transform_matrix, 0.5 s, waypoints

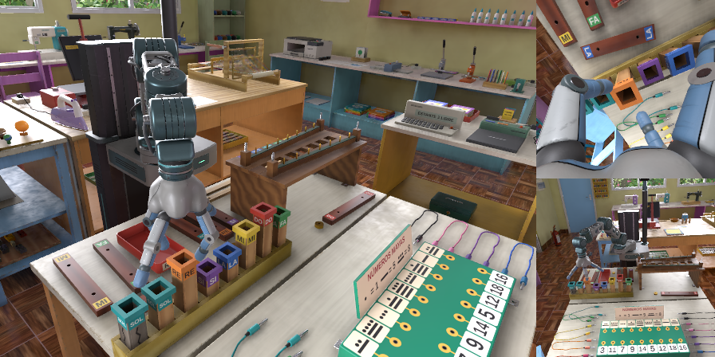R 615 -319 194, 0 0 -100, 94 35 0, 60, tips 0 -40 157, 124 0 138, 0 39 158, -124 0 138. Base. Camera 1121 -672 642, -58 69 -44, 75 66 5
matrix: -0.353 0.936 0.004 0.615 0.936 0.353 0.002 -0.319 0.000 0.004 -1.000 0.194; gripper: 0.060; thumb: 0.000 -0.040 0.157; index: 0.124 0.000 0.138; middle: 0.000 0.039 0.158; ring: -0.124 0.000 0.138
base: 0.000 0.000 0.000

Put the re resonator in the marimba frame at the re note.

matrix: -0.357 0.934 0.001 0.616 0.934 0.357 -0.002 -0.318 -0.002 0.001 -1.000 0.168; thumb: 0.000 -0.039 0.158; index: 0.125 0.000 0.138; middle: 0.000 0.040 0.158; ring: -0.125 0.000 0.138
